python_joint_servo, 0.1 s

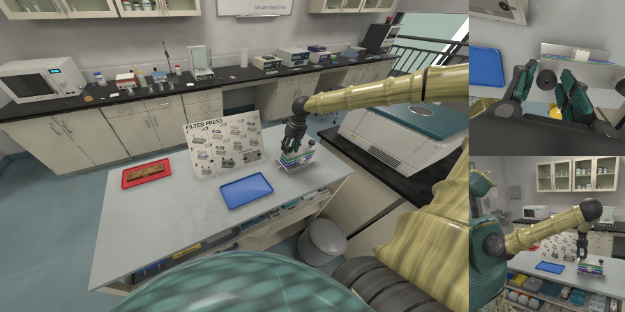R joints 142 56 20 111 -71 -62 -148, 658 -447 149, -1 0 -100, 0 -100 0, 46. Torso joints 685. Base. Head -14 44. Camera 130 -21 687, 70 -17 -70, -24 -97 0
arm.servo_j([2.487, 0.978, 0.352, 1.930, -1.231, -1.079, -2.576])
arm.gripper.move(0.046)
torso.move(0.685)
base.move(0.000, 0.000, 0.000)
head.move(-0.241, 0.768)

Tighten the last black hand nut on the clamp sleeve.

arm.servo_j([2.466, 1.005, 0.391, 1.930, -1.257, -1.107, -2.886])
